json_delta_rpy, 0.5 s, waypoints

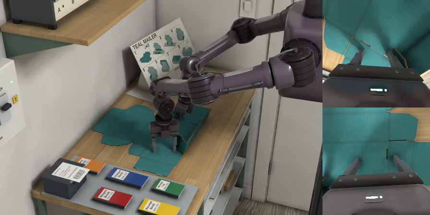R 546 -90 17, 25 -1 -97, -3 -100 0, 100. L 544 106 17, -1 0 -100, -91 -42 1, 70. Base. Camera 47 1624 1199, 27 -81 -53, -95 -31 -1

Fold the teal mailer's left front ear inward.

{"right": {"position": {"x": -5.6, "y": -1.1, "z": -13.9}, "rotation": {"roll": 0.1, "pitch": 1.7, "yaw": 1.6}}, "left": {"position": {"x": -31.5, "y": -11.6, "z": -0.9}, "rotation": {"roll": 0.1, "pitch": -0.1, "yaw": 17.0}}, "base": {"forward": 0.3, "left": -0.8, "turn_left": 0.0}}
